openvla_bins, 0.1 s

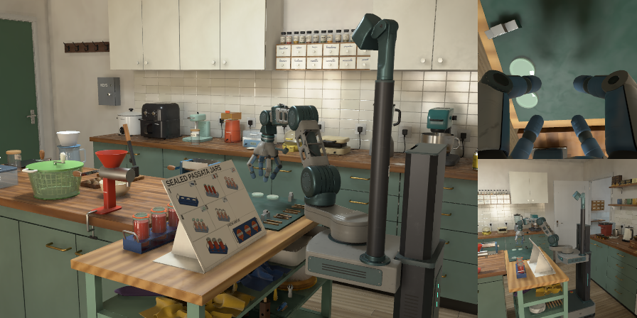R 110 74 2209, -10 97 24, -98 -5 -21, 66, tips 0 -43 157, 43 0 158, 0 43 158, -43 0 158. Base. Camera 578, 1 -99 -17

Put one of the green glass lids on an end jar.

137 137 141 124 129 124 106 128 128 128 128 128 128 128 128 128 128 128 128 128 128 128
